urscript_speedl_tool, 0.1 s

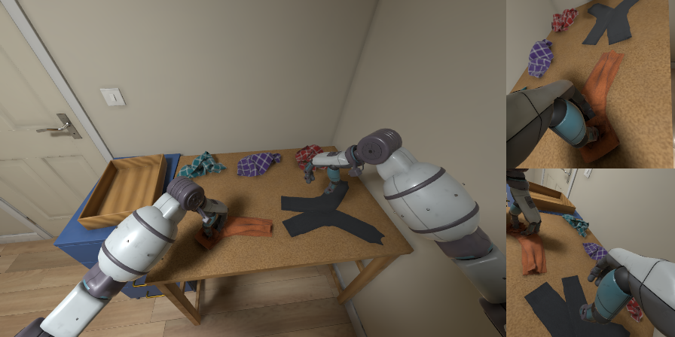R 246 512 495, 0 100 0, -65 0 76, 55, tips 21 20 153, 30 96 155, 6 96 154. L -155 674 401, -19 96 -22, -61 -29 -74, 18, tips 21 -39 153, 30 -77 155, 6 -78 154. Base. Head -6 41. Camera 1506, 0 66 75, 100 0 0

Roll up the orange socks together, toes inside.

speedl(in_tool([0.000, 0.000, 0.000, 0.00, 0.00, 0.00]), a=5) # right
rq_move(136) # right
set_thumb([0.000, 0.000, 0.000]) # right
set_index([0.000, 0.000, 0.000]) # right
set_middle([0.000, 0.000, 0.000]) # right
speedl(in_tool([0.006, -0.021, 0.000, 0.37, -0.03, -0.02]), a=5) # left
rq_move(205) # left
set_thumb([0.000, 0.034, 0.000]) # left
set_index([0.001, -0.040, 0.001]) # left
set_middle([0.000, -0.038, 0.001]) # left
set_base([0.000, 0.000, 0.00])
set_head([0.00, 0.00])
